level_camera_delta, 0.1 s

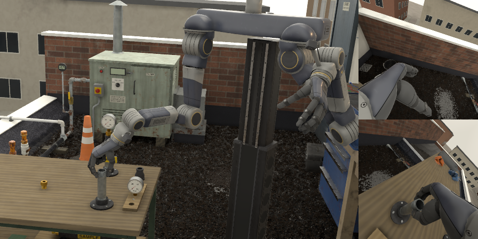R -254 672 1508, 0 100 0, -99 0 -16, 24, tips 15 28 124, 24 67 125, 6 67 125, -10 43 56, -22 42 51. L 332 314 1176, -75 66 -8, -27 -20 94, 96, tips 15 12 123, 21 -106 124, 4 -106 125, -13 -107 122, -28 -104 102. Base. Camera 803, 2 28 96, 100 -5 0

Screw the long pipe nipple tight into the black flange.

R500499500500551500485t504532487i497484495m500485494r500501500l500500500 L500500500 B500500500
